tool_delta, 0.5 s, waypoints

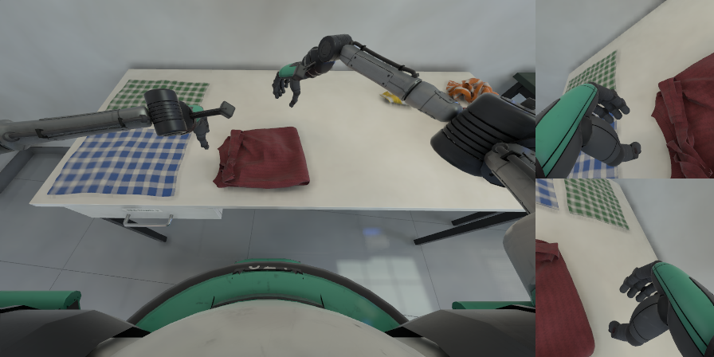R 60 387 547, -6 100 7, -72 -9 69, 45, tips 15 16 124, 21 77 125, 4 77 125, -13 77 122, -28 79 109. L -184 392 374, -2 100 9, 20 9 -97, 45, tips 15 -17 125, 21 -77 125, 4 -77 125, -13 -77 122, -28 -79 110. Base. Head 0 54. Camera 1322, 0 86 51, 100 0 0

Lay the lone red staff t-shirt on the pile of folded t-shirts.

R499498499500500500499t500500500i500500500m500500500r500500500l500499500 L502501499500500500499t500501500i500499500m500500500r500500500l500500500 B489424570
